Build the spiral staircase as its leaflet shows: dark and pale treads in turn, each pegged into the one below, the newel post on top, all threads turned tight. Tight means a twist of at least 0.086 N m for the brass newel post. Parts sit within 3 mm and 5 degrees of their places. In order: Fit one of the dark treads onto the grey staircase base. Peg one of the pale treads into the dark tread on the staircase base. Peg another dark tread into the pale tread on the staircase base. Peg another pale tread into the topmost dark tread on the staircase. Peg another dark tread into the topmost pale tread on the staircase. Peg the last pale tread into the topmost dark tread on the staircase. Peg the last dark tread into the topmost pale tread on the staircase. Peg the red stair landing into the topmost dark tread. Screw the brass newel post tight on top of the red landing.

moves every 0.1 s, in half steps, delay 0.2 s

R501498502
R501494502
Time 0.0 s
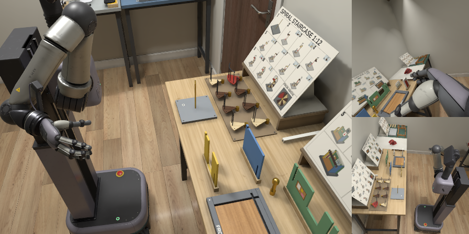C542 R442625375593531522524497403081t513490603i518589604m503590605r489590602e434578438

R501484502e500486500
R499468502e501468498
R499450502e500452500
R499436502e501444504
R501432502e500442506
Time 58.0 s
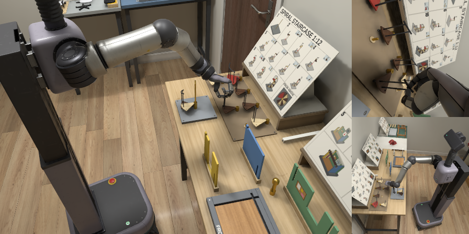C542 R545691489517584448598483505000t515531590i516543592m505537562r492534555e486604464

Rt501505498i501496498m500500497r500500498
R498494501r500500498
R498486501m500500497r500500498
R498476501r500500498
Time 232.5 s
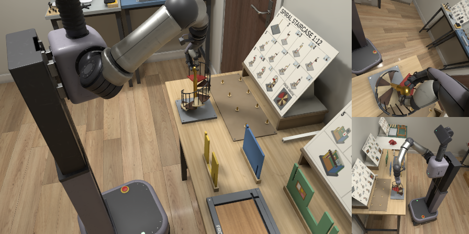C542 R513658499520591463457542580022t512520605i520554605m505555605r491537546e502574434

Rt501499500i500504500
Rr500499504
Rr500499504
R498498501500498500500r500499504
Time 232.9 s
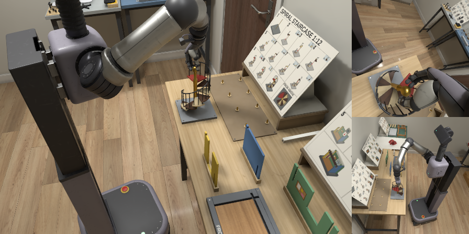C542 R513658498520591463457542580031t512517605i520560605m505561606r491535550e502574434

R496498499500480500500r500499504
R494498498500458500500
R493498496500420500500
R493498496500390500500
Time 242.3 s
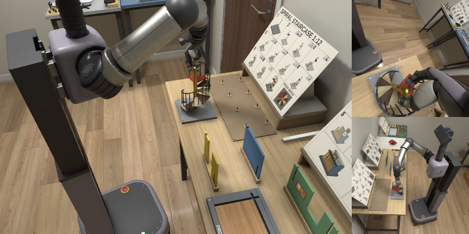C542 R512659499520591463457542580031t512517605i520561605m505561605r491534553e502575434

R497500497500446500500r500500501
R495498496500414500500
R495498494500388500500
R494498494500374500500
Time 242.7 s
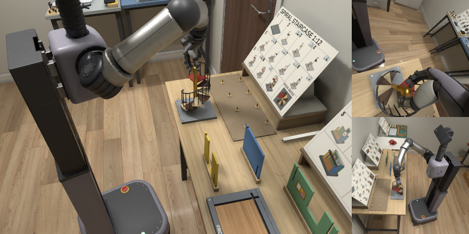C542 R512659498526591466444542571031t512517605i520561605m505561605r491534555e503576433

R494498494500380500500
R495498494500400500500
R497498497500430500500
hold
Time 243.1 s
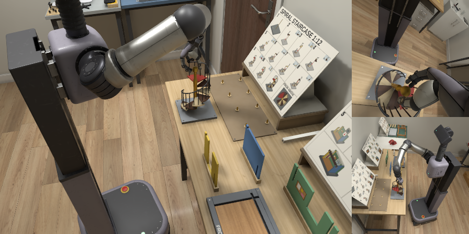C542 R512659498541591489413542524031t512517605i520561605m505561605r491534555e506581433

hold
R498500501500494500500
hold
hold
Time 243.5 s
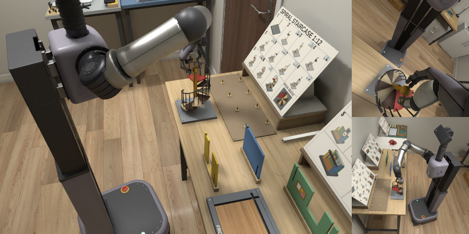C542 R512659498542591499409542503031t512517605i520561605m505561605r491534555e507583433

hold
Rt500505500i500497500m500496500
Rt500506500i500496500m500495500
Rt500506500i500496500m500495500
Rt500501500i500496500m500495500
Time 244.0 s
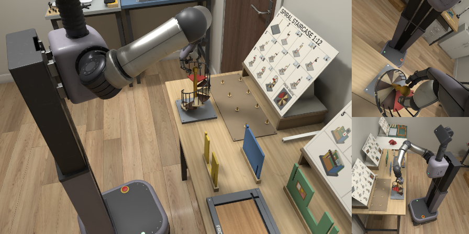C542 R512659498542591499409542502027t512520605i520559605m505559605r491534555e507583433

Ri500496500m500495500
Ri500496500m500495500
Ri500495500m500500499
Rt500503499i499500500m500498499
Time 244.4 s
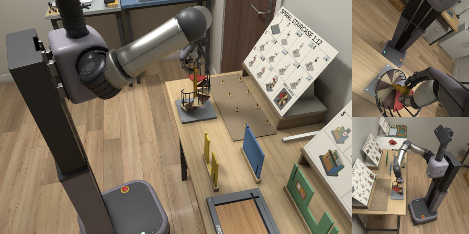C542 R512659498542591499409542502021t512520605i520554605m505554606r491534555e507583433

Rt501513497i499497499m500494498r500500499
Rt502520494i499493497m500491497r500500497
R498498499500502500500t502520494i499491497m499491496
R498500499500510500500m499491496r500500498
R500500500500520500500r500500498
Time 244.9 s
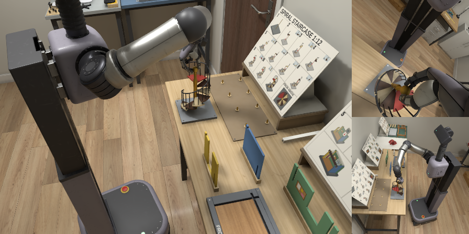C542 R512659498542591499409542502018t512522604i520553605m506552605r491534553e507583433

R499500502500534500500r500500498
R501500502501548498500r500500498
R501500504501558498500t504520493m500491496r500501498
R501500504501564498500t505522493i498491497m500489496r500501498
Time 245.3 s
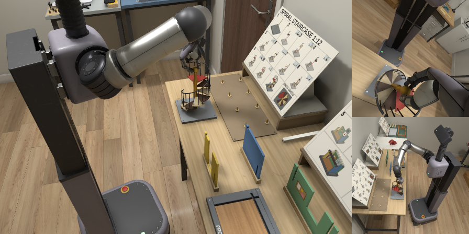C542 R512659498541591494410542513017t511523604i520552605m505552605r491534551e507583433

R501500504500566500500t505524491i498489496m500488495r500501498
R501500502500566500500t506525491m499487495r500501498
R503500503500566500500m499487494
R503500503500566500500r500501499
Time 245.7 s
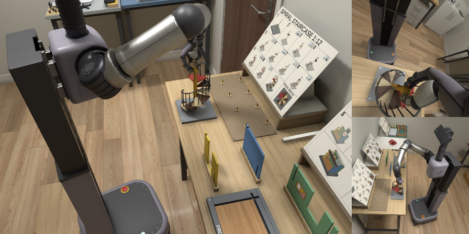C542 R512659498539591482418542538017t510523604i520552605m506553605r491535549e506581432

R503500503500566500500
R503500503500564500500
R501500502500554500500
R502500501500542500500t508525491i498489496
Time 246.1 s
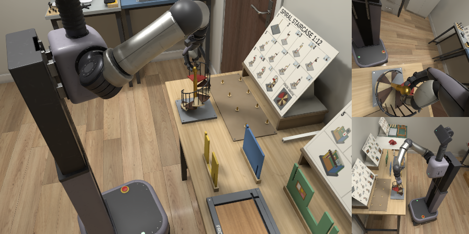C542 R513659498528591469439542567016t509523604i520552605m505552605r491536547e505578433

R500500500500526500500
hold
Rt510525491
hold
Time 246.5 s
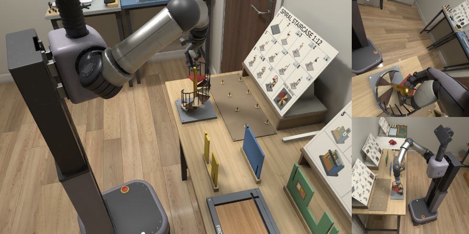C542 R513659499520591463455542579016t509524604i521552605m505552605r491536547e503576433

hold
Rt510524491
Rt505512497i499495498m500494498
Rt499500500i500501500m500500501
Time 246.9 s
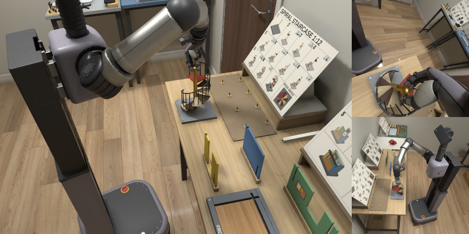C542 R513659499520591463456542579016t509524604i521552605m505552605r491536547e503575433

Rt500498500i500502500m500501500
Rt500497500i500503500m500502500
Rt501497500i500504500m500504500
Rt502495500i500506500m500507500r500499502
Rt503497500m500507499r500499504
Ri499503500m500504499r500499504
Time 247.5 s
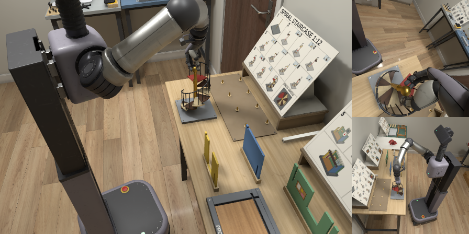C542 R513659498520591463456542580023t508520604i521555605m505556605r491536547e503575433

Rt502500500i499502500m500501500r500499505
Rr500499504
Rr500499503
hold
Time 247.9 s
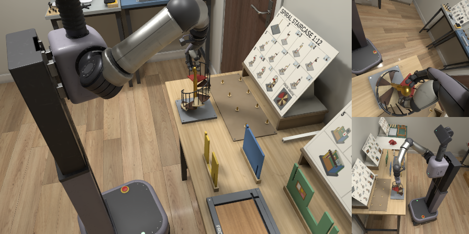C542 R513659498520591463457542580031t511517604i520560605m505562605r491535552e503575433

Rr500500501
Rt501500500
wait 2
R498500501501488498500
R496500499501472498500
R494498498500446500500
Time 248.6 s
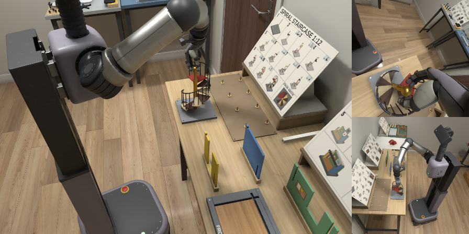C542 R513659498520591463456542580032t513517604i520561605m505562605r491534555e503575433

R495498496500424500500
R495498496498408499500
R495500496498406499500
R495500496500418500500
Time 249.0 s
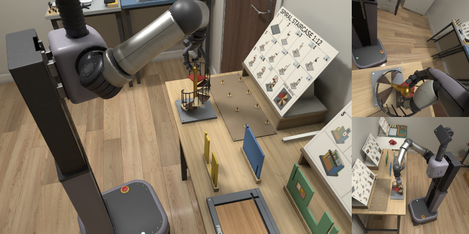C542 R513659498530591470436542564032t513517604i520561605m505562605r491534555e504578432

R497500497500436500500
R496498499500460500500
hold
hold
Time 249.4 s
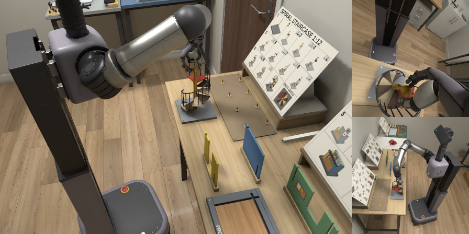C542 R513659498540591486415542531032t513517604i520561605m505562605r491534555e507582432

hold
hold
Rt500504500i500497500m500496500
Rt500505500m500495500
Ri500496500m500495500
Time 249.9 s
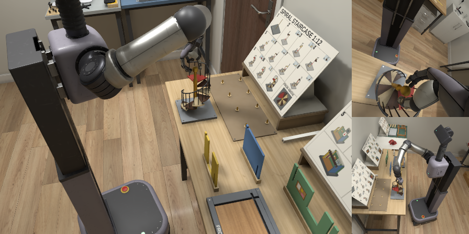C542 R513659498541591488413543526032t513517604i520561605m505562605r491534555e507582432

Rt500504500i500497500m500495500
Rt500499500i500497500m500495500
Ri500497500m500495500
Ri500497501m500501500
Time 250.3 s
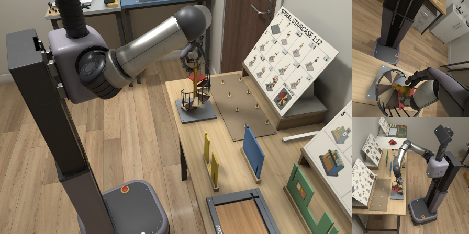C542 R513659498541591488413543526022t513521604i520557605m505556605r491534555e507582432

Ri500497500
Ri500495500m500501499
Rt500505499i500497499m500496499
Rt501511498i499495498m500493498r500500498
Rt501512497i499495498m500493498
Rt501514497i499493498m500493498r500500498
R500498500500510500500t501515496i499492498m499492497r500500498
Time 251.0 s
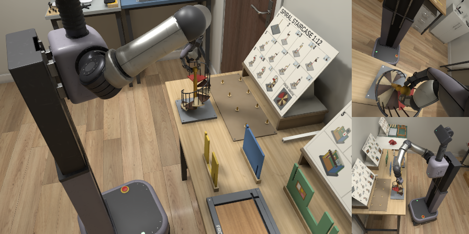C542 R512659498541591488413543526019t513522604i520553605m505553605r491534554e507582432

R500498500500520500500t501516495i498492497r500500498
R501498502500540500500t501518495i498490497m499490496r500500498
R501498504500556500500t502517495r500500498
R503498505500568500500t503518495r500500498
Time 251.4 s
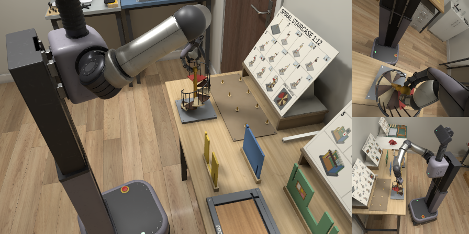C542 R512659498540591485415542531017t512523604i520552605m505553605r491534552e507582432

R503500505500572500500t504520493i498489496m500488495r500501498
R505500506501574498500t506523492i498488496m500487495r500501498
R505500506501572498500t508524491m500486494r500501498
R505500504501562498500
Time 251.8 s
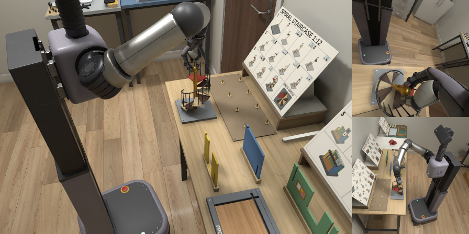C542 R512659498532591472431542558016t509524604i520551605m505553605r491535549e505580432

R503500503500550500500r500501499
hold
R502500501500516500500t511524491i497489495
hold
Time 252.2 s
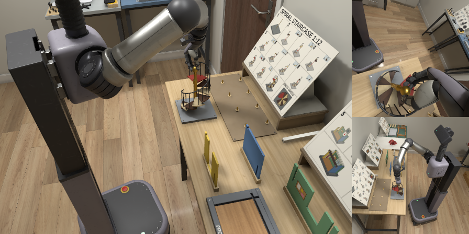C542 R513658498522591464453542577015t507524604i521550605m506553605r491536547e503576433

hold
Rt513524491
hold
Rt513523492i497489496
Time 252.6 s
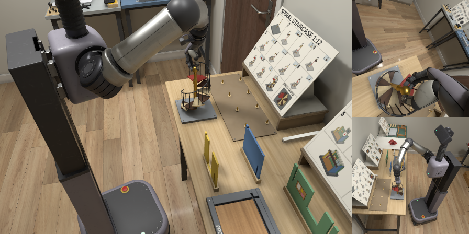C542 R513658499520591463456542579015t507524604i521550605m506553605r491536547e503576433

Rt506511497i498495498m499493497
Rt499500500i499500500m500501500
Rt499499500i500501500m500502500
Rt500497500i500502500m500503500
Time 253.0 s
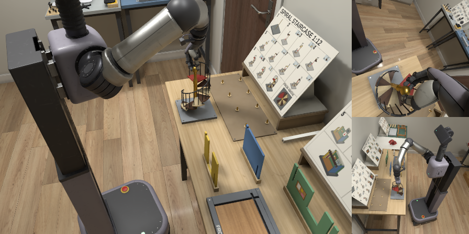C542 R513658499520591463456542579016t508524604i521551605m506553605r491536547e503576433

Rt501497500i500503500m500503500
Rt502494500i500508500m500506500r500499502
Rt503496500i500509500r500498505
Rt504498500i499507500r500498505
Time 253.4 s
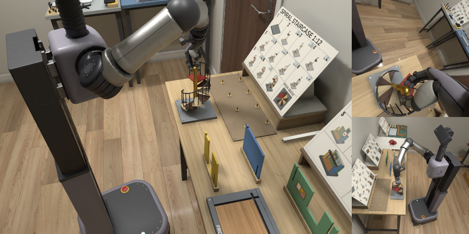C542 R513659498520591463456542579023t508520604i522555605m506557605r491536547e503576433

Ri498502500r500499505
hold
Rr500500503
Ri500499500
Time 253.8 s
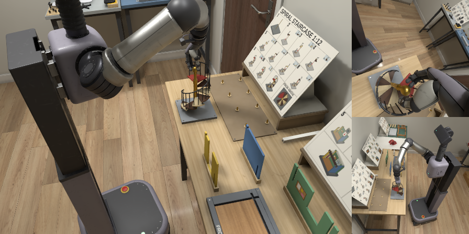C542 R513659498520591463457542579032t512517604i520562605m506561605r491534553e503576433

hold
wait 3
R498486499
R498470499
R498452501
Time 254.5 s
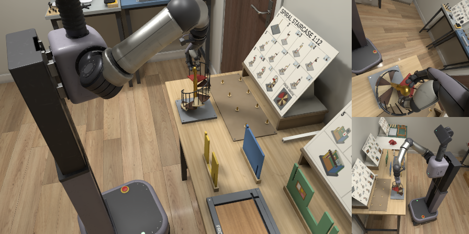C542 R513659498520591463457542579031t512517604i520561605m506561605r491534556e503576433

R496440501
R498440501
R498446501
R498466499
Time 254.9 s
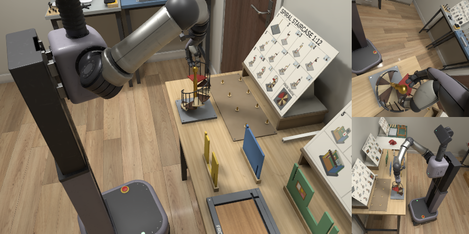C542 R513653498520591463457542579031t512517604i520561605m506561605r491534556e502573431

R498480499
hold
hold
hold
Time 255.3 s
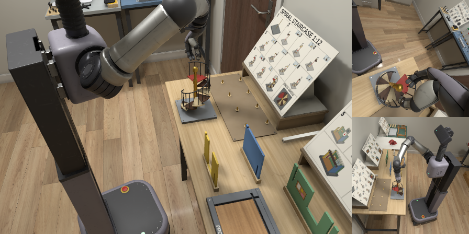C542 R513646498520591463457542580031t512517604i520561605m506561605r491534556e500571430

R504490495t501495500i500505500m499505500
R512480489t501487500i500514500m499513500
R527460475t501479500i500521500m500521500
R540444464i500516500m500516500
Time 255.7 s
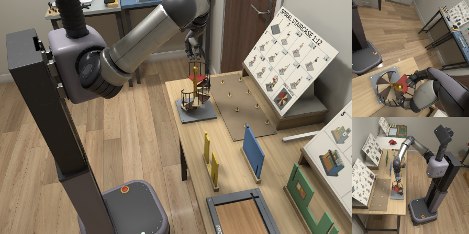C542 R513646498520591463457542579037t512515604i520564605m505564605r491534556e500571430

R551430455t500490500
R555422450
R555422450
R552424453
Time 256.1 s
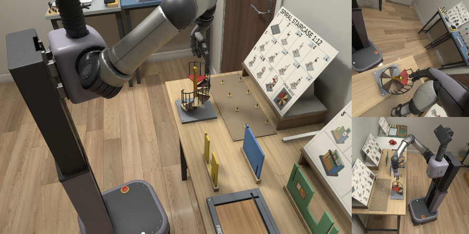C542 R520637492520591463457542580074t513496604i520582605m505582605r491534556e500570424

R543438461
R532454470
R518472482
hold
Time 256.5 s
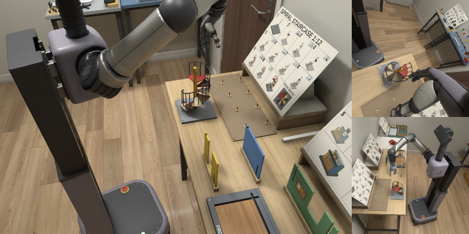C542 R528626485520591463456542580075t513495604i520583605m505583605r491534556e500569419

hold
hold
hold
hold
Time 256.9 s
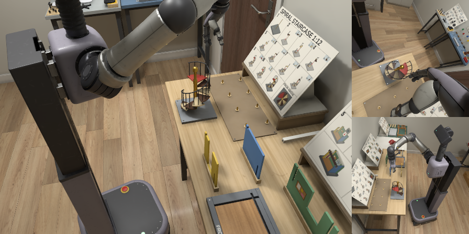C542 R530624483520591463456542579075t513495604i520583605m505583605r491534556e500569417

hold
hold
hold
hold
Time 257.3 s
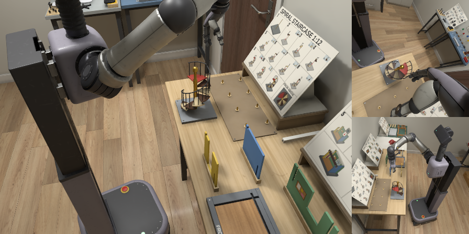C542 R530624483520591463457542579075t513495604i520583605m505583605r491534556e500569417

hold
hold
hold
hold
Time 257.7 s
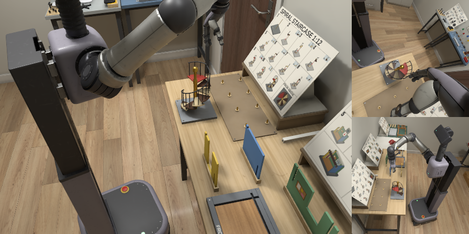C542 R530624483520591463457542579075t513495604i520583605m505583605r491534556e500569417

done
